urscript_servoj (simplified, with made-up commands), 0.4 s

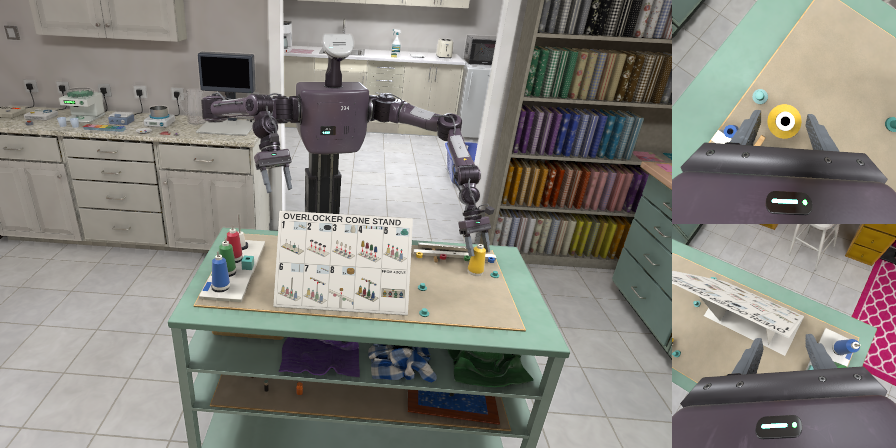R joints 107 63 -90 99 -71 -3 -68, 608 -289 1159, 55 15 -82, 26 -97 0, 61. L joints 84 50 -108 61 -42 -7 -63, 685 437 898, 49 11 -87, 24 -97 0, 65. Torso joints 777. Base. Camera 2098 -441 1808, -86 20 -46, 21 98 4
right: servoj([1.8738, 1.1081, -1.5716, 1.7337, -1.2445, -0.0474, -1.1940])
right: rq_move(113)
left: servoj([1.4652, 0.8654, -1.8772, 1.0597, -0.7255, -0.1141, -1.0990])
left: rq_move(105)
set_torso([0.777])
set_base([0.000, 0.000, 0.0000])

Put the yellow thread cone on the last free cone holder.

left: servoj([1.4651, 0.8636, -1.8772, 1.0546, -0.7256, -0.1114, -1.1004])
left: rq_move(161)
set_base([0.000, 0.000, -0.0002])
